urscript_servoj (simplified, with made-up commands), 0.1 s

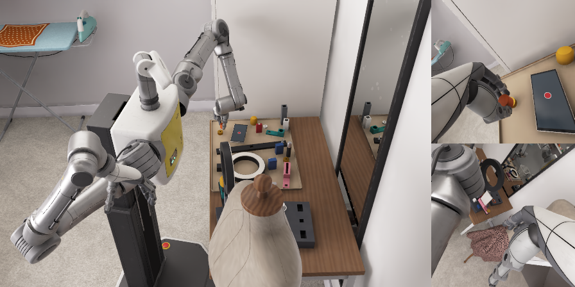R joints 125 147 -66 125 -47 113 158, 129 -426 571, -3 -23 -97, 76 63 -17, 104, tips 9 -10 133, 25 112 135, 7 113 135, -11 113 131. L joints 58 100 -118 125 -130 71 -6, 179 565 82, 0 1 -100, 47 -88 -1, 20, tips 15 -32 134, 26 -68 136, 7 -68 135, -11 -45 61. Torso joints 795. Base. Camera 588 -1190 1515, -19 73 -65, 98 22 -4
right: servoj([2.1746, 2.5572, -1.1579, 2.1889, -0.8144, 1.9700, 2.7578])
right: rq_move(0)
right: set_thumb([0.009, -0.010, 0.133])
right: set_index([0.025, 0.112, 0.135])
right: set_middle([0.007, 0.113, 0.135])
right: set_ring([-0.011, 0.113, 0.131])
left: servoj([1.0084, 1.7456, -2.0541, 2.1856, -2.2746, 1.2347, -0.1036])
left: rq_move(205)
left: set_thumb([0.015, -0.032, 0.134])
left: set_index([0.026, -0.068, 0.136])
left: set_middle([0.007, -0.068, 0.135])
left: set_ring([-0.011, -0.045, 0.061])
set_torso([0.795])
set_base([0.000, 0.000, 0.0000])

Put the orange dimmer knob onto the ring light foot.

right: servoj([2.1747, 2.5573, -1.1589, 2.1884, -0.8145, 1.9698, 2.7575])
left: servoj([1.0516, 1.6550, -1.9796, 2.1951, -2.0738, 1.3459, 0.0336])
left: rq_move(241)
left: set_thumb([0.016, -0.050, 0.128])
left: set_index([0.024, -0.057, 0.133])
left: set_middle([0.006, -0.061, 0.132])
left: set_ring([-0.011, -0.047, 0.060])
set_base([0.000, 0.000, 0.0001])
